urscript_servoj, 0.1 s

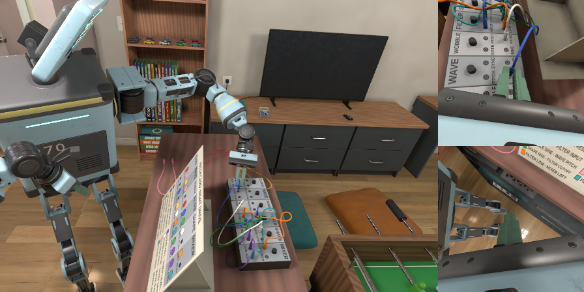R joints 99 31 -78 131 -86 69 -9, 288 9 185, -16 50 -85, 95 30 0, 0. L joints 94 99 -102 94 150 -42 -87, 405 533 81, 57 -52 -63, -68 -74 0, 9. Torso joints 469. Base. Camera 1005 -9 781, -68 48 -55, 54 84 7
servoj([1.7303, 0.5406, -1.3599, 2.2826, -1.5069, 1.2117, -0.1604]) # right
rq_move(255) # right
servoj([1.6373, 1.7342, -1.7771, 1.6437, 2.6210, -0.7318, -1.5192]) # left
rq_move(235) # left
set_torso([0.469])
set_base([0.000, 0.000, 0.0000])

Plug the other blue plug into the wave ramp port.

servoj([1.7303, 0.5400, -1.3601, 2.2808, -1.5065, 1.2119, -0.1616]) # right
rq_move(254) # right
servoj([1.6357, 1.7231, -1.7891, 1.6337, 2.6364, -0.7247, -1.5371]) # left
rq_move(255) # left
set_base([0.000, 0.000, -0.0003])
